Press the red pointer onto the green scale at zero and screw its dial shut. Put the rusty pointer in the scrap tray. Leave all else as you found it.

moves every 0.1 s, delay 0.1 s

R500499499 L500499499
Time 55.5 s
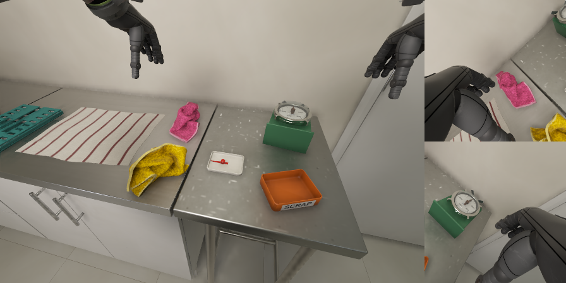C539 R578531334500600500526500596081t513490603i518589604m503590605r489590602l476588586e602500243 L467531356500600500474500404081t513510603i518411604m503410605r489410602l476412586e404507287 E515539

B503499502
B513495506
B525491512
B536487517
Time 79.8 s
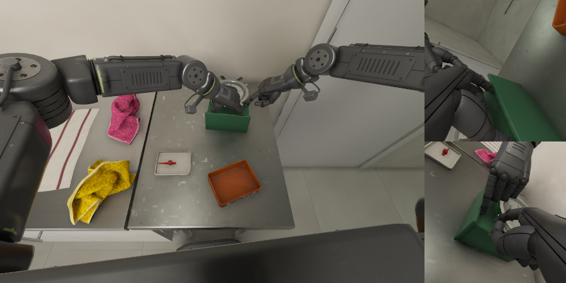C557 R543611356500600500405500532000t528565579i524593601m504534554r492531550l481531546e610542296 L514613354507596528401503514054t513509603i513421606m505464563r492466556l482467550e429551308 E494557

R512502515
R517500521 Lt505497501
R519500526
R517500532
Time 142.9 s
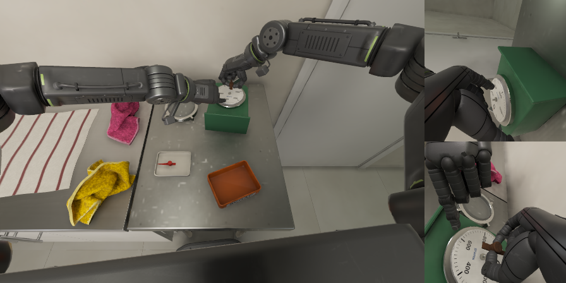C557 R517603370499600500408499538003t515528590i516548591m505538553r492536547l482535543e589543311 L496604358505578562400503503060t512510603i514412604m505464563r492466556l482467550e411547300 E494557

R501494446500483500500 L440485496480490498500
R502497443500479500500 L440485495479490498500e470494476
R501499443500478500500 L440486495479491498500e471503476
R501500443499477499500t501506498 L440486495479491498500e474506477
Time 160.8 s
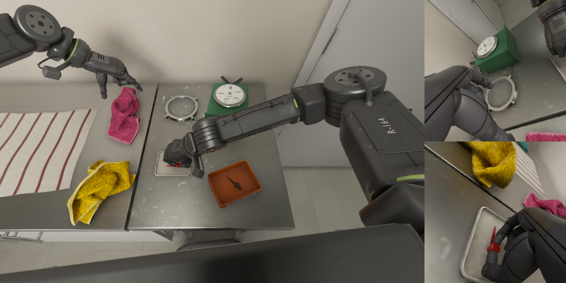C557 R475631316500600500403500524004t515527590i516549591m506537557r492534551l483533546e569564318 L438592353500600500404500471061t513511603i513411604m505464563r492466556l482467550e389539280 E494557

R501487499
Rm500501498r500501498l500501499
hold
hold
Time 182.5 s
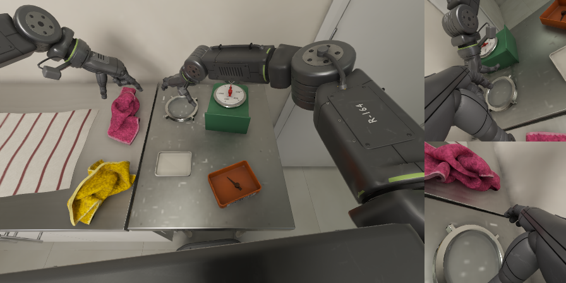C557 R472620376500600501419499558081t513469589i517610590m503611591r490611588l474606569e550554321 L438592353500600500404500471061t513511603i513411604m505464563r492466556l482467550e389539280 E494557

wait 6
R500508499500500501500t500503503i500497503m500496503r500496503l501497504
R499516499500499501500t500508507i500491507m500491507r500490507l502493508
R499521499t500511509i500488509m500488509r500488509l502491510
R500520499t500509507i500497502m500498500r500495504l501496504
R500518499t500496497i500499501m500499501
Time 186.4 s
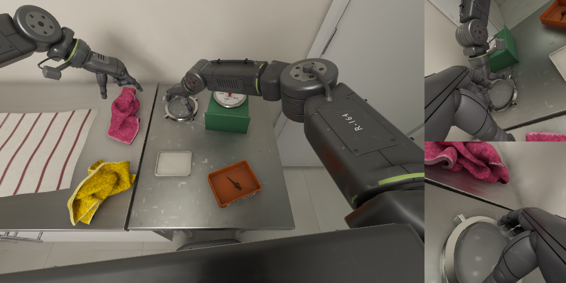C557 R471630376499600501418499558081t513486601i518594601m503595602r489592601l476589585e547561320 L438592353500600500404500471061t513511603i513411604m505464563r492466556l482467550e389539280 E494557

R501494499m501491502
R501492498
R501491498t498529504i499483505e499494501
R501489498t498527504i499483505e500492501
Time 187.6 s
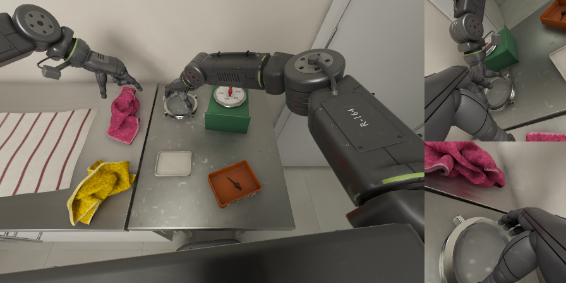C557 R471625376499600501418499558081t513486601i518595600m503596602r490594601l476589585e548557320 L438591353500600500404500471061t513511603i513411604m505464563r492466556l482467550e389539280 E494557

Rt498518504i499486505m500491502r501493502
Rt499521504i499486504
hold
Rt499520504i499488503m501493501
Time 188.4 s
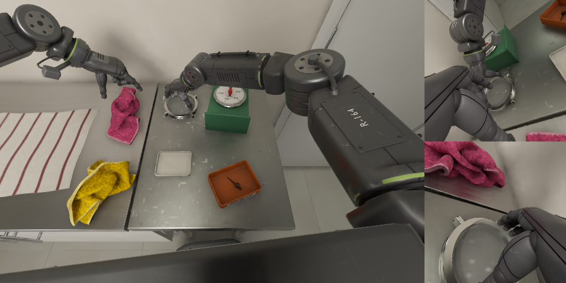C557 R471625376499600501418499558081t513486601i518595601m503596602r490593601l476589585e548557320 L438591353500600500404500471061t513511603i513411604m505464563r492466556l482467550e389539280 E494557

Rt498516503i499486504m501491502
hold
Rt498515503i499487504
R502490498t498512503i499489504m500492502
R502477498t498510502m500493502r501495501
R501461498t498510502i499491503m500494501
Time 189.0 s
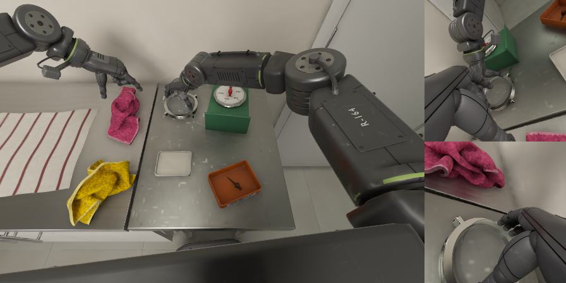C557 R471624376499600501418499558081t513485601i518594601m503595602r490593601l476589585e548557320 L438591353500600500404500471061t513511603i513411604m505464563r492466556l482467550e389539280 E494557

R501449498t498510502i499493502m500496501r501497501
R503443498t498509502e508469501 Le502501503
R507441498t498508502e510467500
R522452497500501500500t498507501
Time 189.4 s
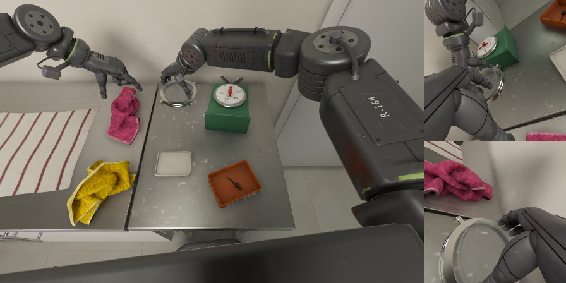C557 R472605376499600501418499558081t513485601i518595601m503596602r489593601l476589585e552545321 L438592353500600500404500471061t513511603i513411604m505464563r492466556l482467550e389539280 E494557

R538467495
R553484494499502500500t498506501m501495501
R560494494499502500500
R562499494499502500500e552497488
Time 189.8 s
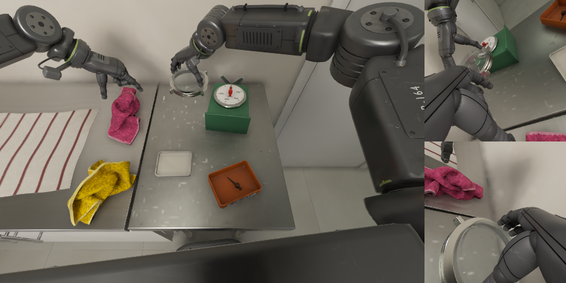C557 R484597375499600501419499559081t513485601i518595601m503596602r490593601l476589585e563540320 L438592353500600500404500471061t513511603i513411604m505464563r492466556l482467550e389539280 E494557

R561501493500502500500e551498485
R559501493500502500500e546498484
R556501493
R546503495499502500500
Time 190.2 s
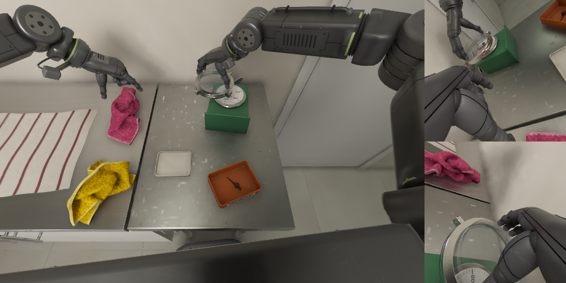C557 R505597373499600501421498561081t513485601i518594601m503596602r490593601l476589585e581539315 L438592353500600500404500471061t513511603i513411604m505464563r492466556l482467550e388539280 E494557

R533506496
R518506497
hold
hold
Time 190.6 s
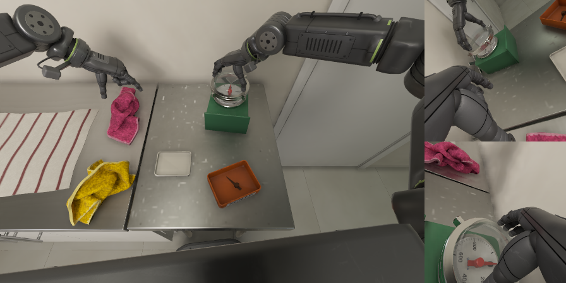C557 R515599372498600500422498562081t513485601i518594601m503596602r490593601l476589585e591540310 L438591353500600500404500471061t513511603i513411604m505464563r492466556l482467550e388539280 E494557

hold
R501499499
hold
hold
hold
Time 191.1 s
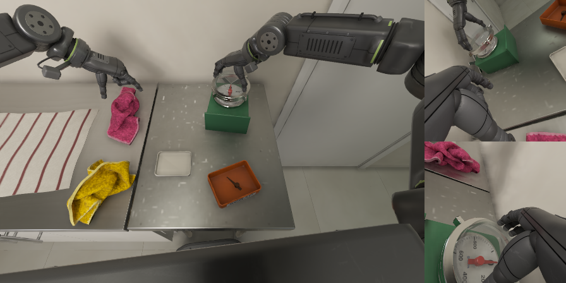C557 R515599372499600500422499562081t513485601i518594601m503596602r490593601l476589585e591540310 L438591353500600500404500471061t513511603i513411604m505464563r492466556l482467550e388539280 E494557

hold
R500499498
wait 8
R500506499
R500513499
R500517499500499500500
R500516499t498505501m499495501r502496501
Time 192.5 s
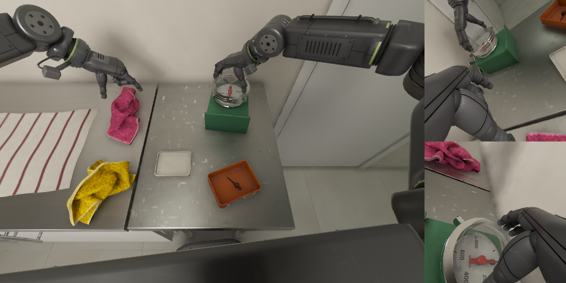C557 R515601372499600500422499562081t513485601i518594601m503596602r490593601l476589585e591541311 L438591353500600500404500471061t513511603i513411604m505464563r492466556l482467550e388539280 E494557

R500514498
R500513498
R500508498
R501504499
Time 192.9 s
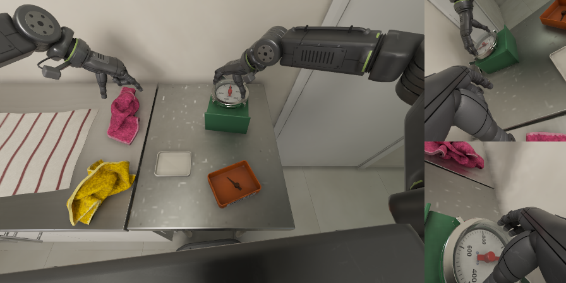C557 R515606372499600500421499561081t513485600i518594601m503595602r490593601l476589585e590544311 L438591353500600500404500471061t513511603i513411604m505464563r492466556l482467550e388539280 E494557

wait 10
Rt499504501i499495502m501497501r500498501
Rt500501500i500499500m500499500r500499500
Rt500499500i500501500m500501500r500501500l500501499
Rt500498499i500501499m500501499r500501499l500502499
R500500498t498498499i500502499m500502499r500502499l500503498
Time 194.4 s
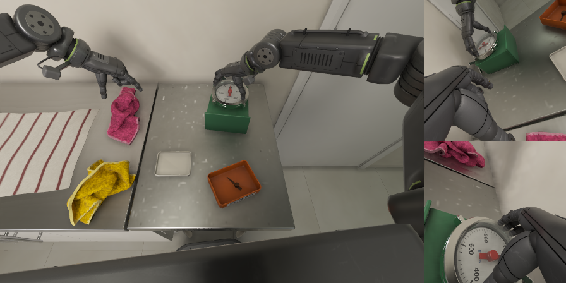C557 R515607372499600500421499561081t513483600i518596600m503596602r490594601l476589585e590545311 L438591353500600500404500471061t513511603i513411604m505464563r492466556l482467550e388539280 E494557

hold
Rt500499499m500501499
Rt501500500i500499500
R500496499t501499500i500499500m500501499r500504497l500503497 L504500499501500500500
R500488499t500499500i500501500 L515501498502502500500
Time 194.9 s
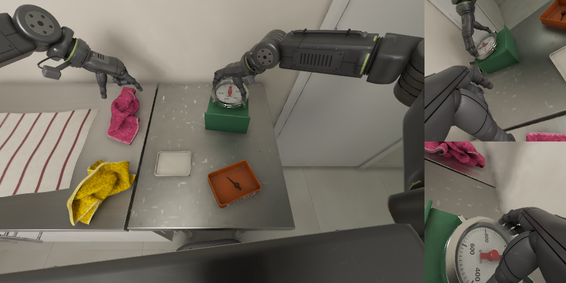C557 R515608372499600500421499561081t512481599i518597600m503598601r490595600l476590584e590545311 L438591353500600500404500471061t513511603i513411604m505464563r492466556l482467550e388539280 E494557

R502479500e500489499 L529503497503505500500
R507472500500496500500l500503497 L544505497505508500500e513498515
R514471502500492500500 L555506497506509501500
R523476504500486500500 L561507497507510501500
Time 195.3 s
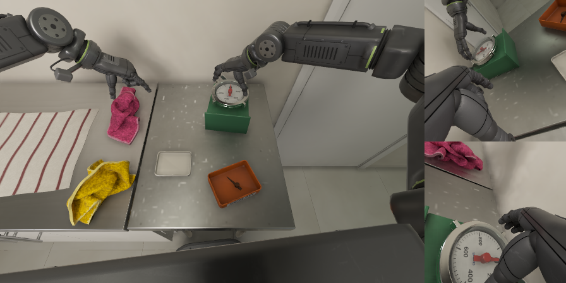C557 R516602372499600500421499561081t512481599i518598599m503599600r490599597l477591583e591542311 L446592353500600503403501475061t513511603i513411604m505464563r492466556l482467550e390539283 E494557

R530485506500482499500i500500499 L563507496507510501500
R533490507500480499500 L563507496507511500500e528499525
R530493507500481499500l499503498 L562508496507511500500
R524494505501485500500 L562508496507511500500
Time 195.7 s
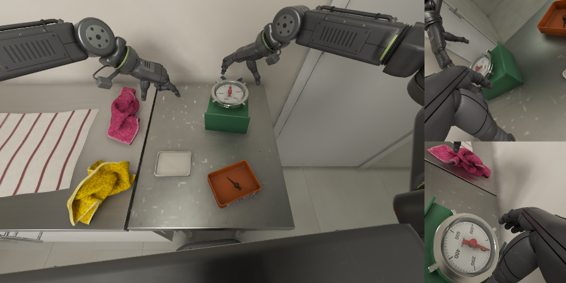C557 R525596374500600500410500544081t513480599i518597599m503599600r490599597l477592583e594543309 L467595352499599511401501487061t513511603i513411604m505464563r492466556l482467550e398538291 E494557

R516495502501489500500l499503497 L561507496507511500500
R509497500l500503498 L561507496507510500500e540502525
L560507496508510500500e540501522
L556507496507510500500e541502520
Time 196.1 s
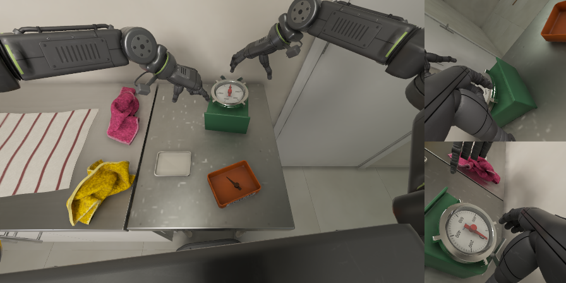C557 R532594376499600501405499530081t513480599i518598599m503599600r490599597l477594581e595546308 L489598352501598519400501501061t513511603i513411604m505464563r492466556l482467550e410538299 E494557

L549506497506509499500e536505516
L537504497505506499500
L525502498504504499500
L512501498502502500500
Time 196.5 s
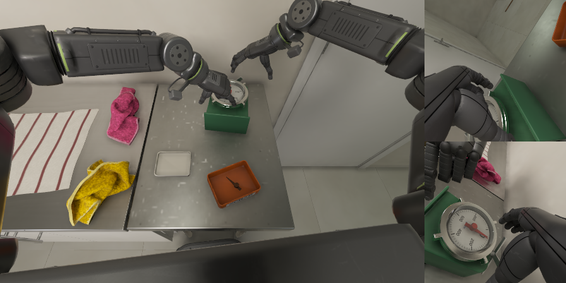C557 R532594376500600501405499530081t513480599i518598599m503599600r490599597l477596580e595546308 L507601351503597526401500511061t513511603i513411604m505464563r492466556l482467550e423538305 E494557

hold
hold
hold
hold
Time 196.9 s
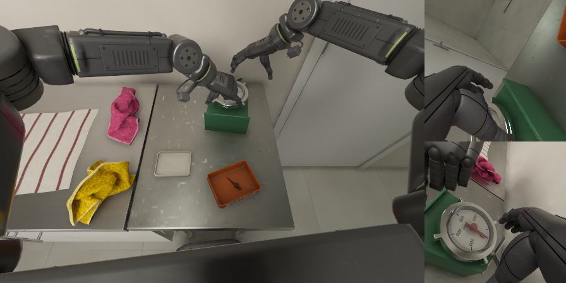C557 R532594376500600501405499530081t513480599i518598599m503599600r490599597l477596580e595546308 L510601351503596527401500513061t513511603i513411604m505464563r492466556l482467550e426539306 E494557

hold
R498499499
R497499499 L498499498
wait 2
R499499498
hold
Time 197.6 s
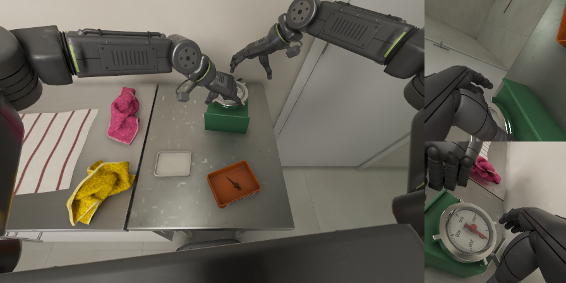C557 R531594376500600501405499530081t513480599i518598599m503599600r490599597l477596580e595546308 L510601351503596527401500513061t513511603i513411604m505464563r492466556l482467550e425539306 E494557

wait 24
Rt504503501i500502500
Rt528520504i501507496m500505500r500502499
Rt549546496i502512493m501514497r499507497l498501499
Rt548571480i503515489m501522492r497515492l495504497
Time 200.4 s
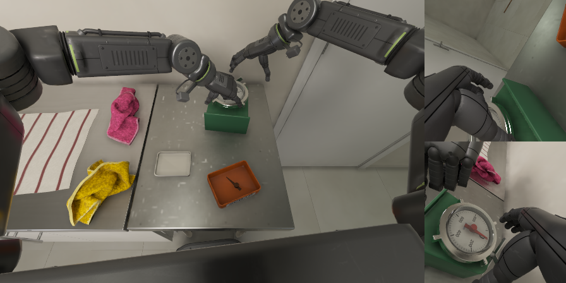C557 R531594376500600501405499530081t540498602i519605595m503605600r489602596l476596579e595546308 L510601351503596527401500513061t513511603i513411604m505464563r492466556l482467550e425539306 E494557

Rt519581464i504515487m501524486r496516490l492505494
Rt490565466r497512491l493503496
Rt480537480r498507494l495502497
Rt488513494i500501499m500501499
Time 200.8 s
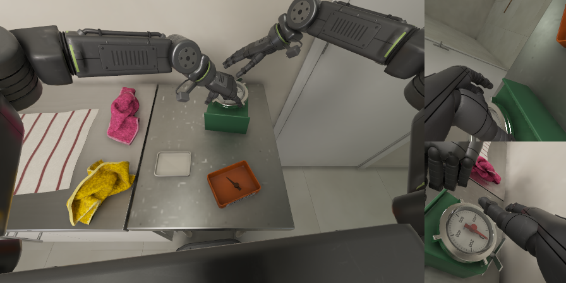C557 R531594376500600501405499530034t560577567i522619583m504628587r486617586l469600575e595546308 L510601351503596527401500513061t513511603i513411604m505464563r492466556l482467550e425539306 E494557

Rt493500504i501495506m500484512r500494505l499499501
Rt491492511i501484514m500436518r502458518l501485510
Rt484487513i502480515m500410488r505420499l508447510
Rt479485510m501426457r506424463l514433482
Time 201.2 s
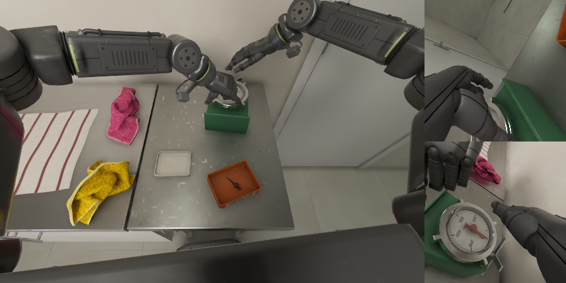C557 R531594376500600501405499530000t544576575i524606595m504567603r485576601l470581586e595546308 L510601351503596527401500513061t513511603i513411604m505464563r492466556l482467550e425539306 E494557

Rt484492504i501491505m500466454r507455451l512449464
Rt492495502i500493504r503489467l508482463
Ri500493503r499499489l503498484
Rt500497501m500501495r500500495l501500495
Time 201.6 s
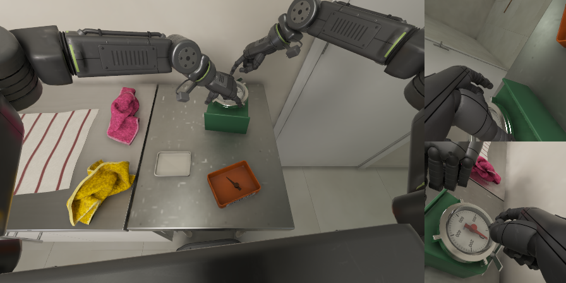C557 R531594376500600501405499530000t528568579i525596601m504533558r492531554l482531550e595546308 L510601351503596527401500513061t513511603i513411604m505464563r492466556l482467550e425539306 E494557

Ri500498501r500501496l500501497
Rt500498500
Rl500500499
Rt499500500
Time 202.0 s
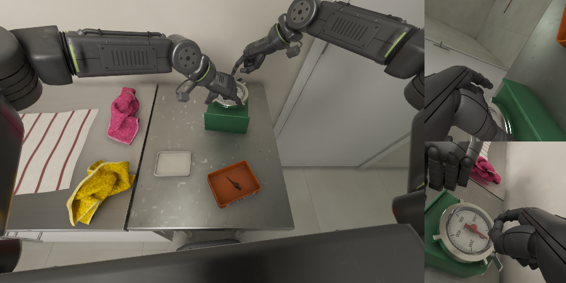C557 R531594376500600501405499530000t528565580i525593602m504534554r492532549l482532546e595546308 L510601351503596527401500513061t513511603i513411604m505464563r492466556l482467550e425539306 E494557

Rt499500500
hold
Rl500501499
R494501501499500498500
R485503504498500495500
R472507509497500491500 L499505501
R461511514496500487500 L499515504
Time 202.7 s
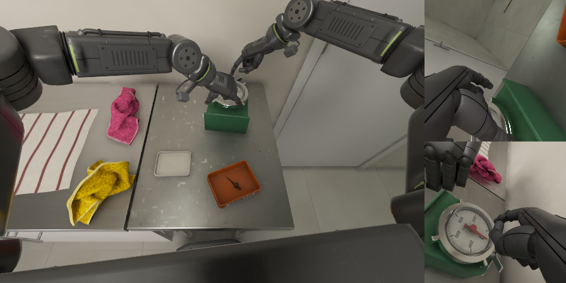C557 R529595377503600499405503530000t527565580i525592602m504534554r492532549l482532545e589545312 L510601351503596527401500513061t513511603i513411604m505464563r492466556l482467550e425539306 E494557

R458513515496500486500 L499523506
R461514513496500487500 L500525505
R472516509498500490500 L500524503
R484519503499500494500 L500522500
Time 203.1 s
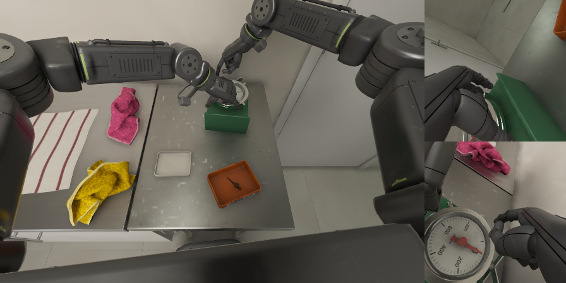C557 R518599381517598494406518530000t527565580i525592602m504534554r492532549l482532545e574545318 L510608353504596527401500513061t513511603i513411604m505464563r492466556l482467550e427544306 E494557

R495520499e485508503 L500520499e502512501
R500519497e494507501 L501518498
R502514498 L501514498
L500512499
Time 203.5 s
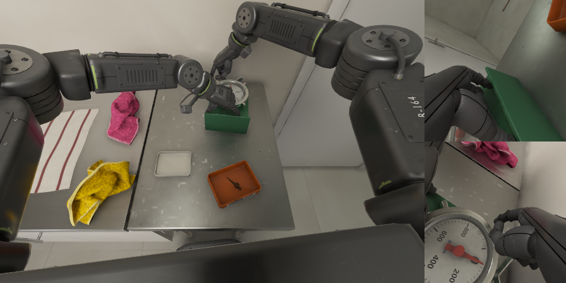C557 R514607383522597493407523529000t527565580i525592602m504534554r492532549l482532545e567548320 L510614354504596528401501513063t512512603i511410603m505464563r492466556l482467550e428548307 E494557

Lt502498501
Lt504497501i504501501
hold
Lt505496502i505503502
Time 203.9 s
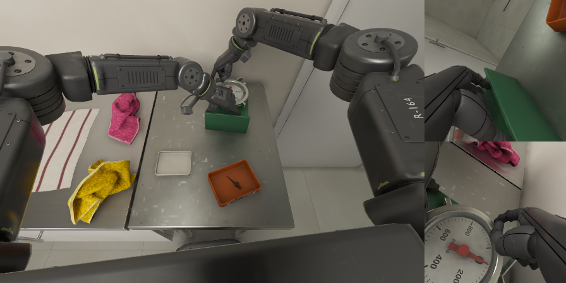C556 R514608383522597493407523529000t527565580i525592602m504534554r492532549l482532545e567549321 L511615354505596528401501513064t510513602i510409602m505464563r492466556l482467550e428548308 E494557

L499510500t505495502i505504502
L499510500499501501500t506494502i506505502
R501500501 Li506506502
Lt506493503i506507503
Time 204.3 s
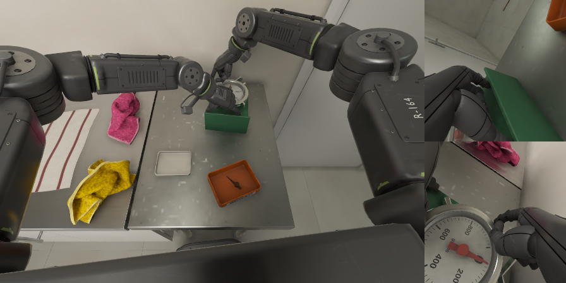C557 R514608383522597493407523529000t527565580i525592602m504534554r492532549l482532545e567549321 L511615354504596528401501513065t511513602i511408602m505464563r492466556l482467550e428548308 E494557

R501501501 Li506509504
Lt506492503i506511504
Lt506491503i506512504
Li506514504
Lt506490503i506515504
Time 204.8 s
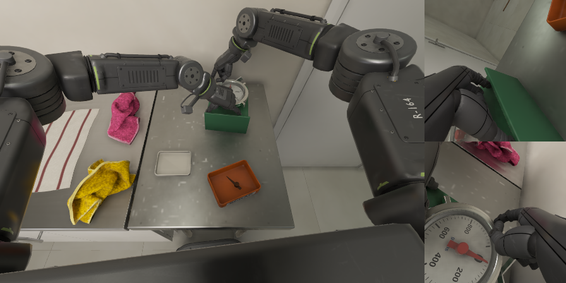C557 R514608384522597493407523529000t527565580i525592602m504534554r492532549l482532545e566549321 L511614354505596528401501513065t512514602i512409603m505464563r492466556l482467550e428548308 E494557

Li506516504
Lt506489504i506516505
Lt506488504
Lt506487504i507515505
Lt506487504
R503500502 Lt506487504
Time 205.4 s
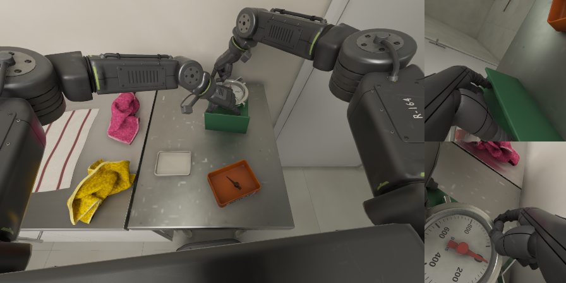C557 R514608384522597493407523529000t527565580i525592602m504534554r492532549l482532545e566549321 L511614355505596528401501513064t512513602i512410603m505464563r492466556l482467550e428548308 E494557

R506500504 Lt506487504i506515504
R513500509
R520500514 Lt506486504
R527500515500500501500
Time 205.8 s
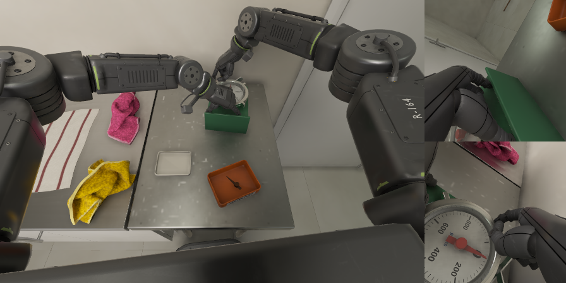C557 R516608385522597493407523529000t527565580i525592602m504534554r492532549l482532545e566549321 L511614355505596528401501513063t513512602i513410603m505464563r492466556l482467550e428548308 E494557

R533501514501500503500i499499500
R538503508502500505500 Lt506485504
R540504502503500507500
R540505494503501509500i498497501
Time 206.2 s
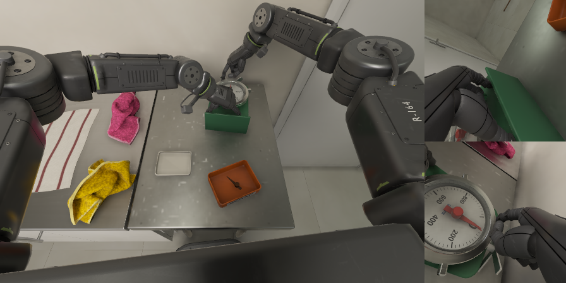C557 R527608389519598494406520529000t527565580i525594601m504534554r492532549l482532545e569552320 L511614355505596528401501513062t512512603i513410603m505464563r492466556l482467550e429548308 E494557

R539505487503501509500e547503485
R535505480503500509500 Li505515504
R531506474502500509500i500496501 Lt506485504
R525506469502500508500
